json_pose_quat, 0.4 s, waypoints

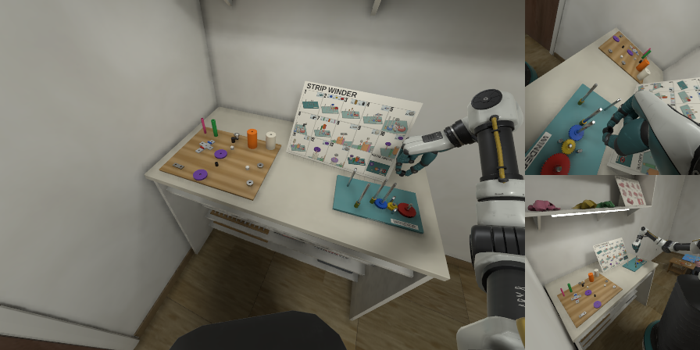R 473 -507 157, 0 1 -100, 46 89 1, 1, tips 15 35 125, 16 58 125, 6 44 63, -10 43 56, -22 42 51. Base. Head -8 43. Camera 101 -18 598, 68 -10 -72, -14 -99 0
{"arm": {"position": [0.473, -0.507, 0.157], "rotation": [0.001, -0.239, -0.971, -0.004], "gripper": 0.001, "thumb": [0.015, 0.035, 0.125], "index": [0.016, 0.058, 0.125], "middle": [0.006, 0.044, 0.063], "ring": [-0.010, 0.043, 0.056], "little": [-0.022, 0.042, 0.051]}, "base": [0.000, 0.000, 0.000], "head": [-0.141, 0.752]}

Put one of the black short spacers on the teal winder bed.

{"arm": {"position": [0.463, -0.531, 0.109], "rotation": [0.002, -0.238, -0.971, -0.002], "gripper": 0.000, "thumb": [0.016, 0.043, 0.121], "index": [0.017, 0.049, 0.123]}}
